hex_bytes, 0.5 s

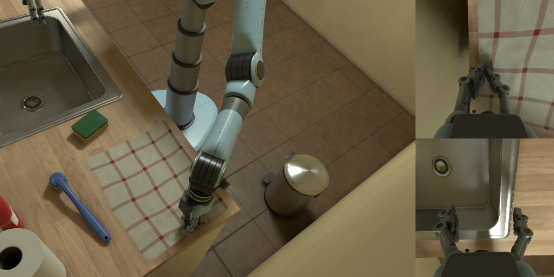R -508 847 1028, -13 99 -10, -59 0 81, 104. L 93 888 287, -8 96 -28, -58 18 79, 2. Camera 900, 14 83 55, 99 -17 0

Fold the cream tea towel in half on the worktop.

8007FF80080080080000083B8EB6D2AEC80A8A9FDF
